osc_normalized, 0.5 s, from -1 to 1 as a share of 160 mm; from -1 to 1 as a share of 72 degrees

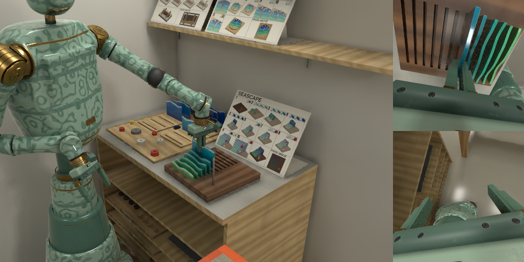R 249 -142 924, 49 -1 -87, -1 -100 0, 110. L 539 207 991, 0 0 -100, -52 -85 0, 6. Base. Camera 1010 -1096 1707, -32 85 -41, 93 36 1

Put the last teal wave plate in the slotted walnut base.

[0.000, 0.000, 0.000, 0.000, 0.000, 0.000, -1.00, -0.002, -0.002, -0.023, -0.008, -0.018, 0.000, 0.99, 0.000, 0.000, 0.000]
